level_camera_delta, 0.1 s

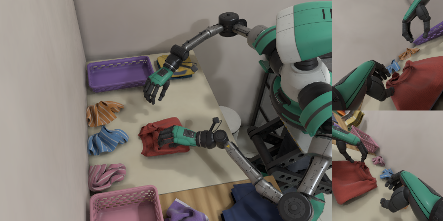R -41 908 1007, -23 94 -25, -63 -34 -70, 35, tips 15 22 124, 21 72 125, 4 72 125, -12 72 121, -28 74 110. L 3 954 812, -61 78 14, 75 63 -19, 30, tips 15 -24 124, 21 -70 125, 4 -69 125, -13 -70 122, -28 -72 110. Base. Camera 1772, 0 69 72, 100 0 0

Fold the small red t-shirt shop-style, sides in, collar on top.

R500500500500500500499t500500500i500499500m500500500r500500500l500500500 L495500500t500500500i500500500l500500500 B500500500
